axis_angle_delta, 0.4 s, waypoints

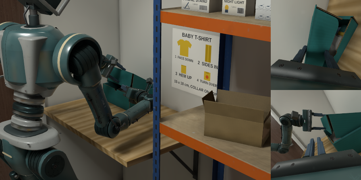R 518 3 147, 25 96 8, 91 -21 -37, 10. L 618 129 166, 77 -16 -61, -60 12 -79, 60. Base. Camera -862 -1271 754, 71 63 -31, 66 -76 -1

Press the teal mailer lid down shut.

right position: 0.0 0.0 0.0
left position: -0.1 0.0 -1.1; rotation: -0.01 0.95 0.32 0.1; gripper: 5.9
base: 0.0 0.0 0.0
